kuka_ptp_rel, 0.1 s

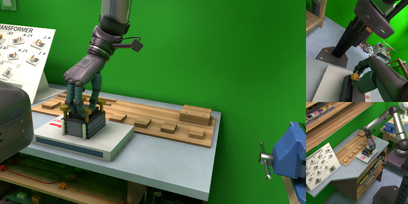R joints 34 54 42 100 -21 71 -148, 409 1 112, 5 4 -100, -96 28 -4, 17, tips 15 31 124, 24 63 125, 6 61 125, -10 43 56, -22 42 50. Torso joints 828. Base. Camera -103 -341 361, 89 29 -34, 33 -94 6

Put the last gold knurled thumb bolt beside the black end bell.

PTP_REL {A1 2.83, A2 -0.99, A3 -0.30, A4 2.13, A5 4.63, A6 -5.22, A7 5.20}
GRIP(1.6)
